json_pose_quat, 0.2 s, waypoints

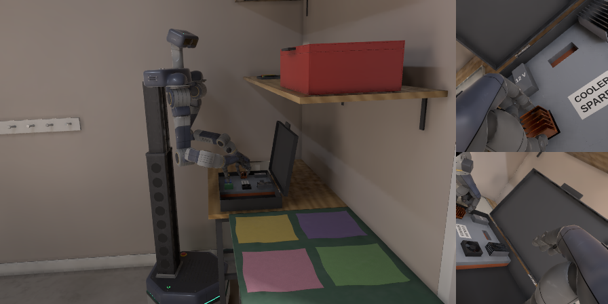R 354 -302 202, 29 44 -85, 47 70 53, 96, tips 15 -12 123, 21 106 124, 4 106 125, -13 107 122, -28 104 102. L 364 97 66, 1 0 -100, -99 -15 -1, 19, tips 15 -23 124, 16 -68 125, 7 -45 63, -10 -43 56, -22 -42 51. Base. Camera 544 -1938 721, -13 96 -25, 99 12 -4
{"right": {"position": [0.354, -0.302, 0.202], "rotation": [0.080, 0.279, 0.920, 0.264], "gripper": 0.096, "thumb": [0.015, -0.012, 0.123], "index": [0.021, 0.106, 0.124], "middle": [0.004, 0.106, 0.125], "ring": [-0.013, 0.107, 0.122], "little": [-0.028, 0.104, 0.102]}, "left": {"position": [0.364, 0.097, 0.066], "rotation": [0.002, -0.759, 0.651, -0.002], "gripper": 0.019, "thumb": [0.015, -0.023, 0.124], "index": [0.016, -0.068, 0.125], "middle": [0.007, -0.045, 0.063], "ring": [-0.010, -0.043, 0.056], "little": [-0.022, -0.042, 0.051]}, "base": [0.000, 0.000, 0.000]}

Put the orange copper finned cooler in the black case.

{"right": {"position": [0.354, -0.302, 0.203]}, "left": {"position": [0.365, 0.097, 0.064], "gripper": 0.004, "thumb": [0.016, -0.039, 0.120], "index": [0.017, -0.053, 0.120], "little": [-0.021, -0.042, 0.051]}}
